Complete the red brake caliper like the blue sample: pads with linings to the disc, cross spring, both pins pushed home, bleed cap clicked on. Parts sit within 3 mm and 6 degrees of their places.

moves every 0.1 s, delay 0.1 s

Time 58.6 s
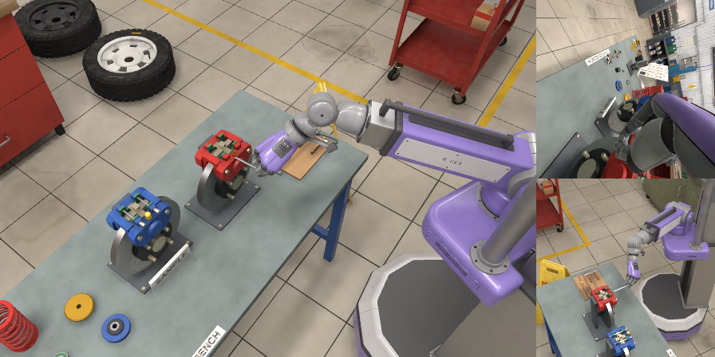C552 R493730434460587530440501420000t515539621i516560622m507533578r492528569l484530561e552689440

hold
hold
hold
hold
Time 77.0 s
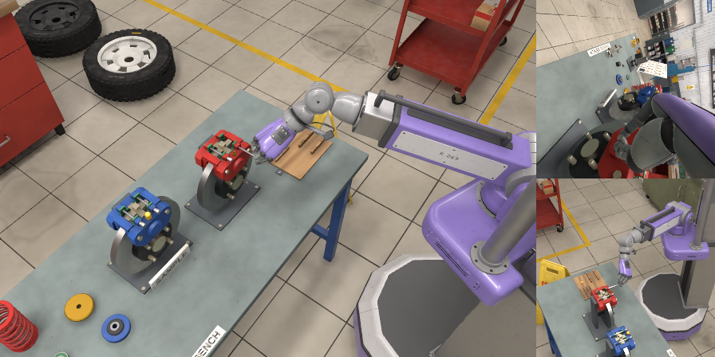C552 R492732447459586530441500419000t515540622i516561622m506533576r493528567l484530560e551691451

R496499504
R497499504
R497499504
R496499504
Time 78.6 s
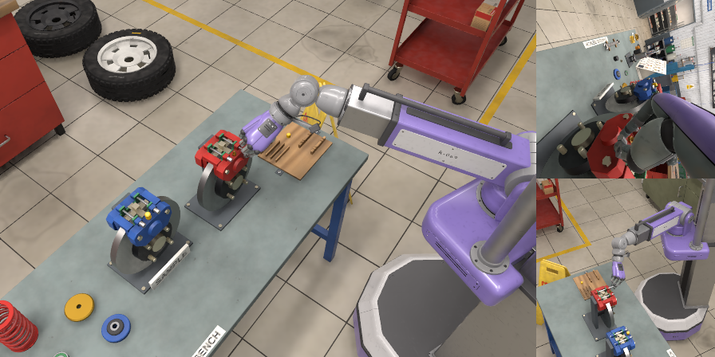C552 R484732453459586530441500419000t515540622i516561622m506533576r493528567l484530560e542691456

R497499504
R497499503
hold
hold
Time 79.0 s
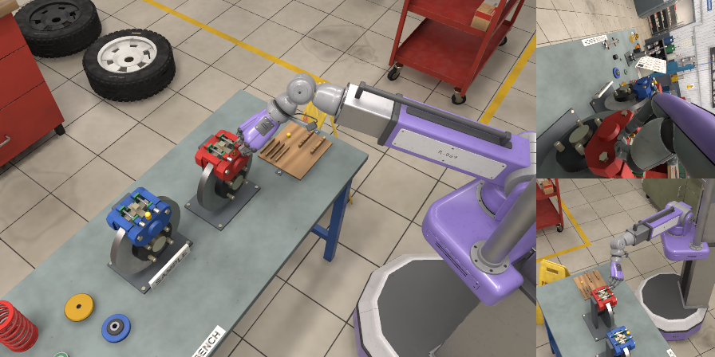C552 R482732455459586530441500419000t515540622i516561622m506533576r493528567l484530560e541691457

hold
Rt501510496i501492498r500500498l500500502
Rt500502499i500498499r500500499l500500501
Rt500499500i499500500r499500500l501500500
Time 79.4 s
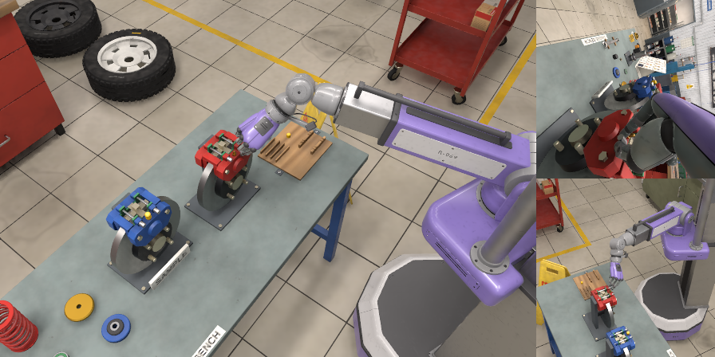C552 R482732455459586530441500419000t515540622i516561622m506533576r493528567l483530560e540691457

Ri500501500r499500500l501500500
Rt500499500r500500499
Rt500499500r500500499
Rt500496500i499503501
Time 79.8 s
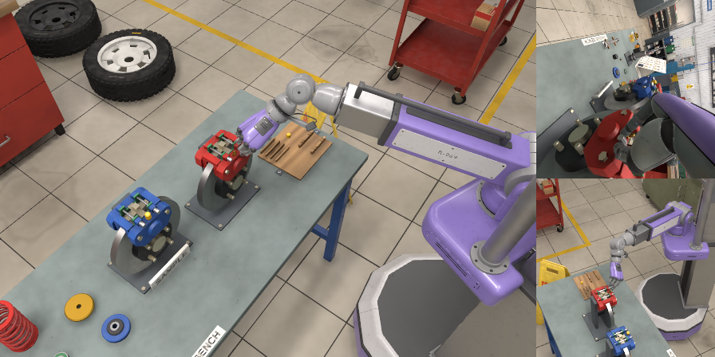C552 R482732455459586530441500419000t515537622i516563622m506533576r492528567l483530560e540691457

Rt500492500i499505501m500501503r500500503l500501504
Rr499500504l500501505
Ri500501500m500501503r499502506l500500505
R503499499i500499500m500501503r499502505l500502506
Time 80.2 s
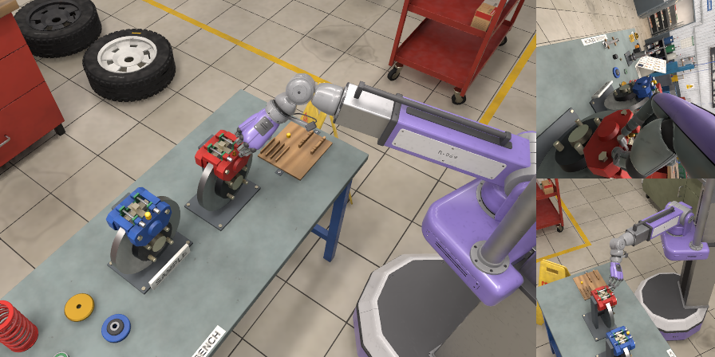C552 R482732455459586530441500419005t515530622i515567623m506534578r492528571l483530564e540691457

R507498496m500501503r499502505
R511497494m500501503r500501503l500502504
R513497497m500501503r500501502
R512498501m500502505l500501502
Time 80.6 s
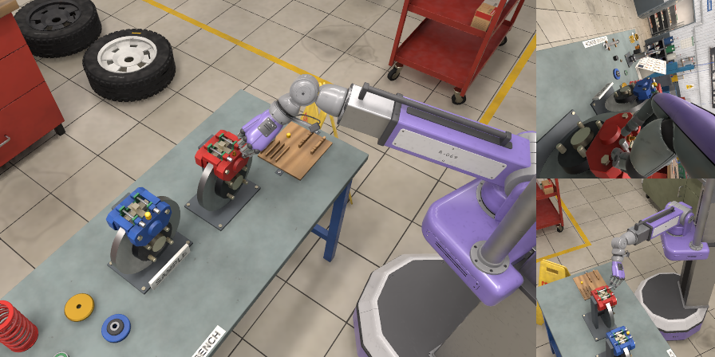C552 R485731453458586530441500419006t515529622i515566623m506535582r491531577l482532569e543691456

R508499506
R503499509
R497499510
R494499508
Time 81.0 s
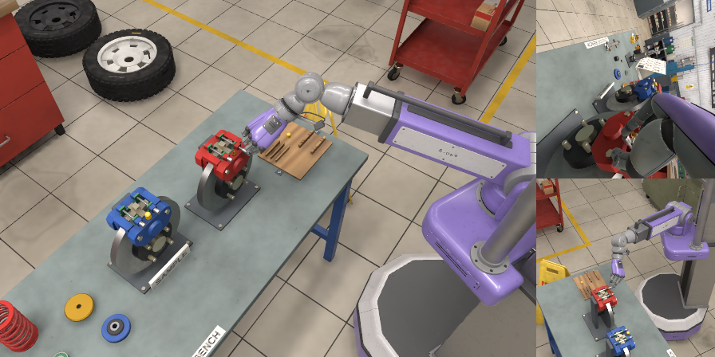C552 R487731456458586530441500419007t515529622i515566623m506536586r491531578l482533570e545691457

R494499506
R496499504
R497499503
R498499502
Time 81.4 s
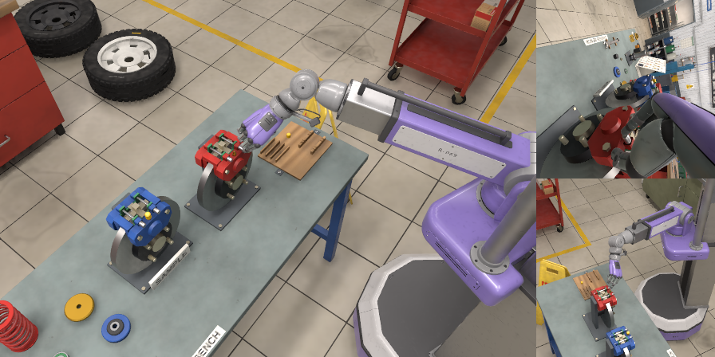C552 R484731458459586530441500419007t515529622i515567623m506537586r491531578l482533570e543690460

hold
hold
hold
R510498498500503500500t500497500i499502500
R520498497499506499500t500493500i499507500
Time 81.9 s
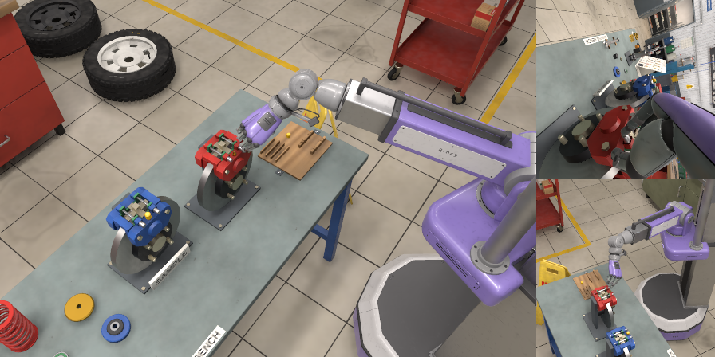C552 R484731458459586530441500419007t515529622i515567623m506537586r491531578l482533570e542690460

R522508511497514497500t500492500i500508500
R518519530495522495500i500505500
R515527542493527494500
R515528544492528494500
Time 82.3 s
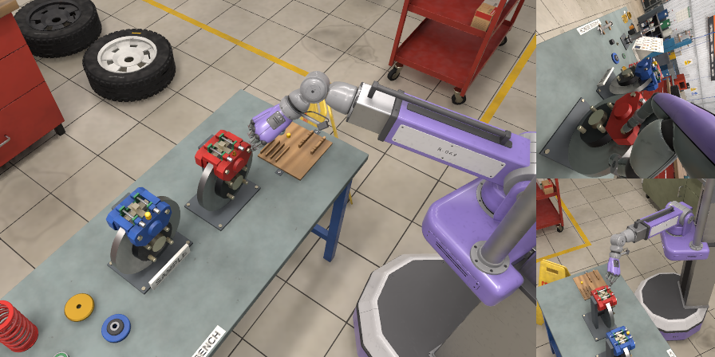C552 R492736465471590533424499435019t515522622i515574623m506537586r491531578l482533570e549693460

R515528544492528495500
R516528545492529496500
R516528545491529497500
R516528545491528498500
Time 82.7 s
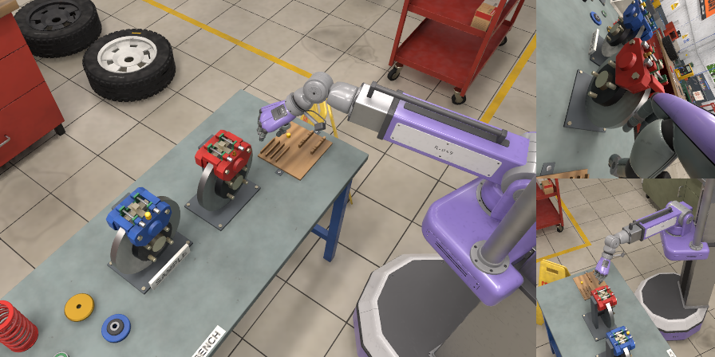C552 R499748483490595530405499470019t515521622i515574623m506537586r491531578l482533570e552701469

R516528545491528498500
R516528546491529499500
R516528546491529500500
R516528545492528502500
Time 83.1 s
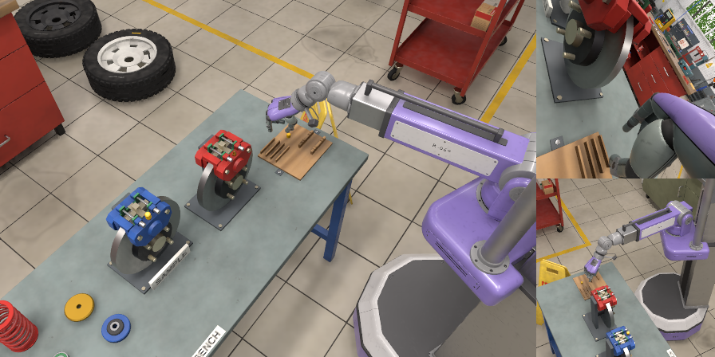C552 R505761502502599517401500510019t515521622i515574623m506537586r491531578l482533570e554710480

R517529545492528503500
R517530544492527503500
R516533540493524503500
R513535531495520503500
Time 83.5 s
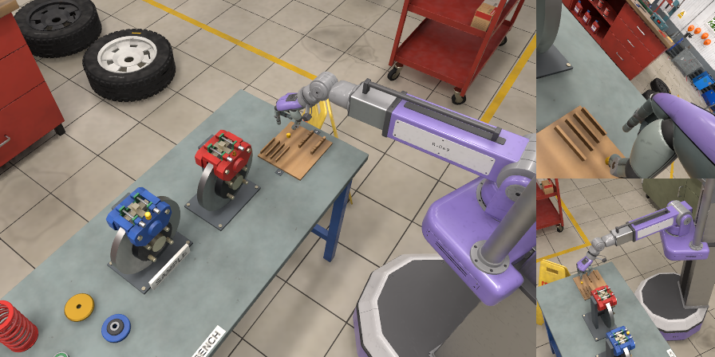C552 R512773519502600503412500547019t515521622i515574623m506537587r491531578l482533570e557720492

R507530518498512502500
R503523507
R501512501
hold
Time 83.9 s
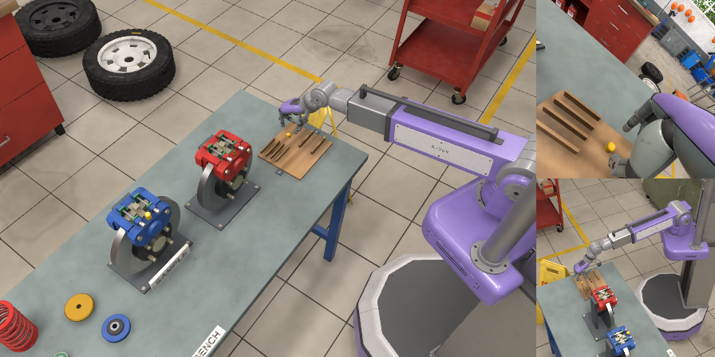C552 R514785526500600500419500559019t515521622i515574623m506537587r491531578l482533570e559730497

hold
hold
R501507500t500504500i500496500
R501515500t500505500i500494500
R501517500t500505500
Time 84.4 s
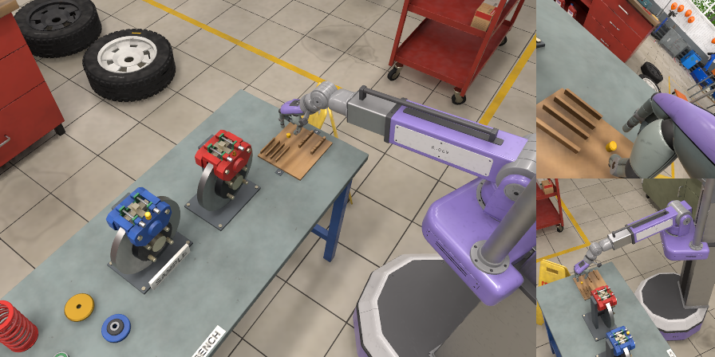C552 R514787526500600500419500559018t515522622i515573623m506537586r491531578l482533570e558732497

R501513500t500502500i500496500
R501507500t501507499i501491499m500499498r500499498l501500499
Rt500501500i500499500m500500501r500500499l500500501
Ri500502500m500500501
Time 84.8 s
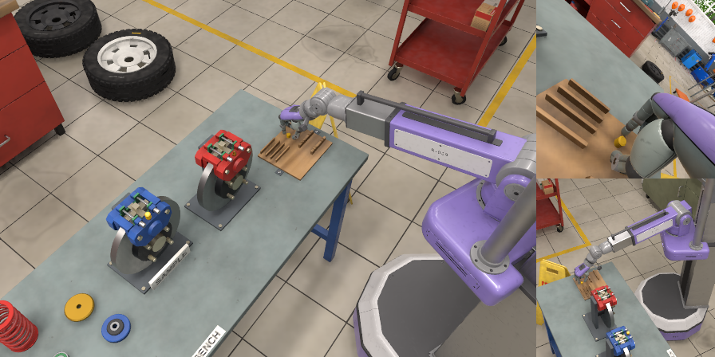C552 R514793526500600500419500559009t515527622i515565623m506536586r491531578l482533570e558737497

hold
R501499500i500502500
Rt500503500i501495499
Rt500505500
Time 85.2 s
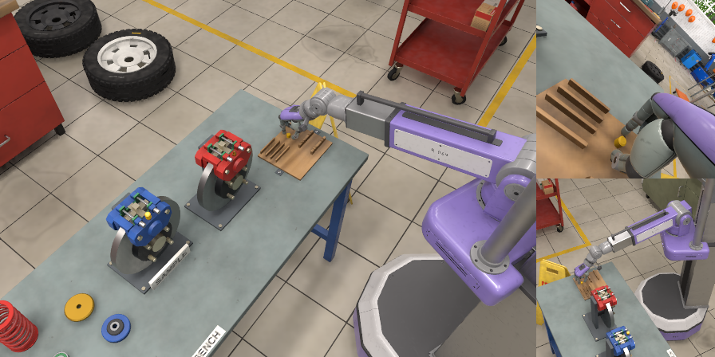C552 R514793526500600500419500559009t515527622i515567623m506536587r491531578l481532570e558737497

Ri500497499
Rt500504500i499502500
Rt500504500i499504501
Rt500504500
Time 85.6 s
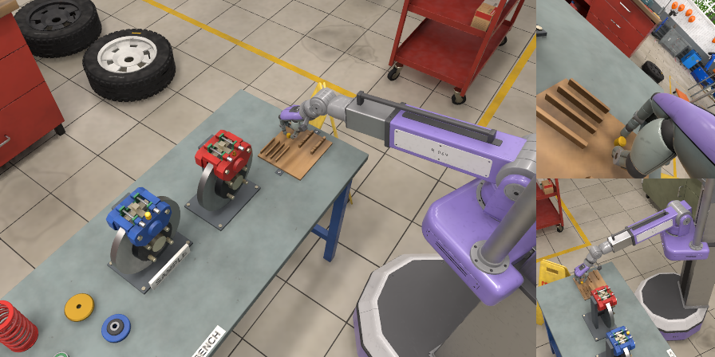C552 R514793526500600500419500559002t515533622i516564622m506536587r491531578l481532570e558737497

Rt500504500i500506500
Rt500504500i500505500
Rt500504500
Rt500503500i500503500
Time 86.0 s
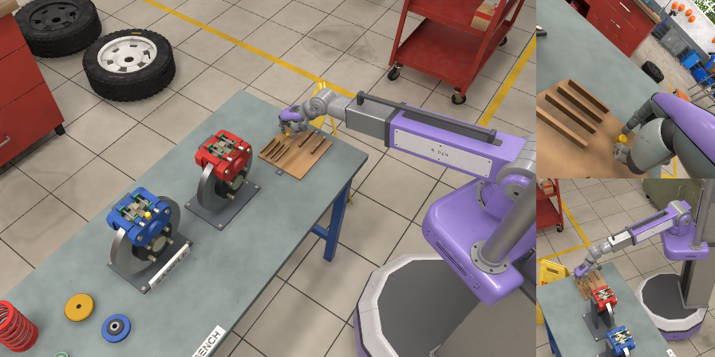C552 R514793526500600500419500559000t515538622i515570623m506536587r491531578l481532570e558737497

Rt500503500i500503500
Rt500503500i500503500
Rt500504500i500503500
hold
Rt500501499i500501500
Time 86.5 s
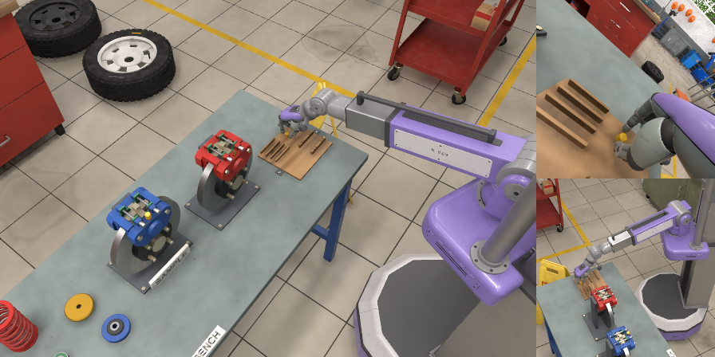C552 R514793526500600500419500559000t516540623i515574623m506537588r491531578l481532570e558737497

Rt500504498i500496500m500498496r500499497l501500498
Rt499503499i499499500m500499499r499500500l501500500
Rt499503500i499498500r500500501
Ri500498500r500500501
hold
Ri500498500
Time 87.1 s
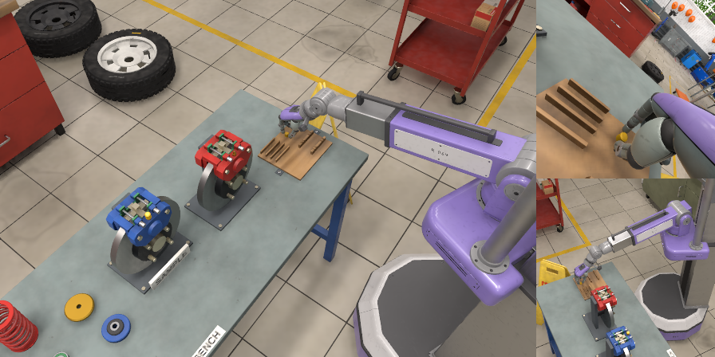C552 R514793526500600500419500559000t516541623i515571623m506537587r491531578l482532570e558737497

Ri500498500
Ri500498500
Ri500498500
Ri500498500
Ri500497500
Rt499501499i500497500
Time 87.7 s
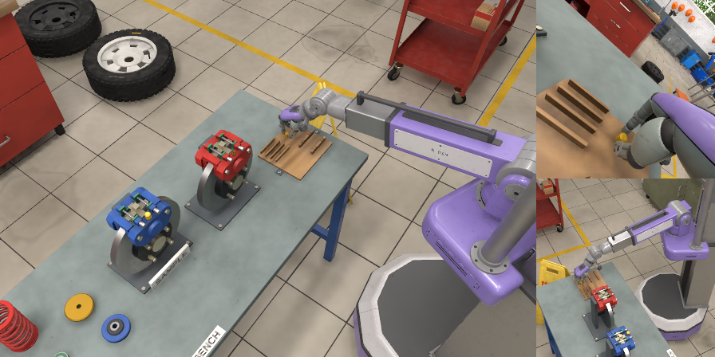C552 R514793526500600500419500559000t516540623i515568623m506537587r491531578l482532570e558737497

Ri500499500
Rt500506497i500497499m500499499r500500499
Rt501510496i501493499m500498496r500499496l501499497
Rl502499496
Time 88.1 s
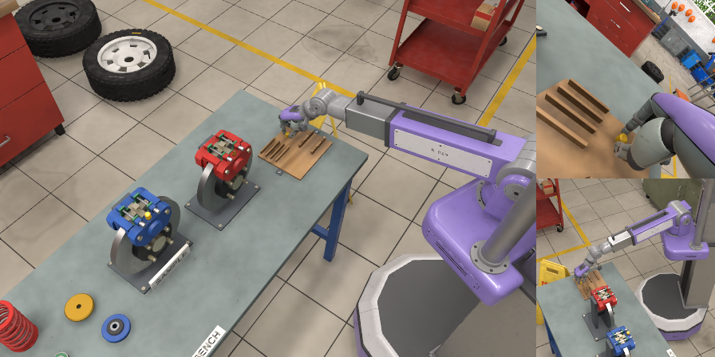C552 R514793526500600500419500559000t515540622i515566623m506537587r491531578l482532570e558737497

Rt500508497m500498496r500499496
Rm500498496r500499496l502499496
Rm500498496r500499496l501499496
Rm500498496r500499496
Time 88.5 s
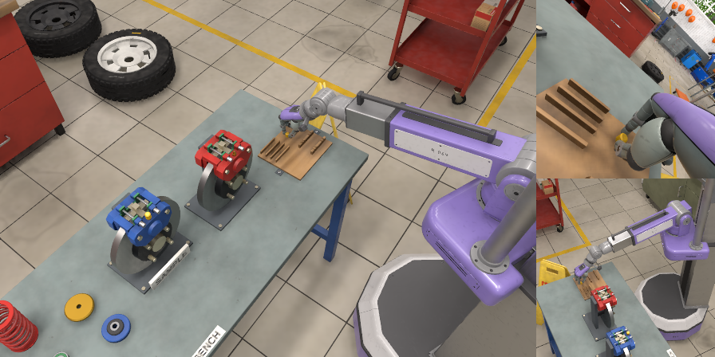C552 R514793526500600500419500559000t516541622i515566623m506536584r492530574l483531565e558737497

Rr500499496l502499500
Rm501499496l501500501
Rl501500501
hold
Rm500499498
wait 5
R501486499
